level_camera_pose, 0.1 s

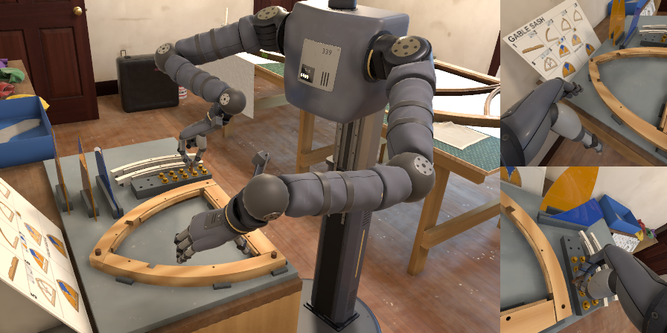R -148 637 1206, -6 100 0, -98 -6 17, 3, tips 15 38 124, 24 55 125, 6 56 125, -10 41 56, -22 41 51. L -48 568 721, 8 93 37, 99 -4 -13, 96, tips 15 12 123, 21 -106 124, 4 -106 125, -13 -107 122, -28 -104 102. Base. Camera 761, 2 47 88, 100 -3 0
R463659551494600500402494517003t500500500i500500500m500500500r500500500l500500500 L488642430508593537599496487096t500500500i500500500m500500500r500500500l500500500 B500500500

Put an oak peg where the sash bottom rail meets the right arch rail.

R472661553495600501402495520000t501519493i497490495m500490495r500502499
